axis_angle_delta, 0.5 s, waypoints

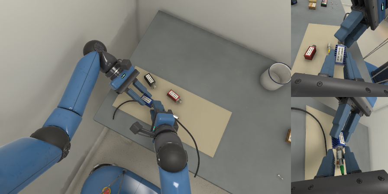R 468 69 116, 60 49 -64, 66 15 73, 26. L 484 120 104, -16 -89 -42, -98 17 0, 24. Base. Camera 268 3 871, 27 14 -95, 48 -88 0

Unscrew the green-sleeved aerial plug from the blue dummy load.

right position: 0.7 0.0 0.2; rotation: 0.16 0.93 -0.34 59.4
left position: 0.0 0.0 0.0; rotation: -0.21 -0.29 -0.93 0.1; gripper: 0.0
base: 0.0 0.0 0.0
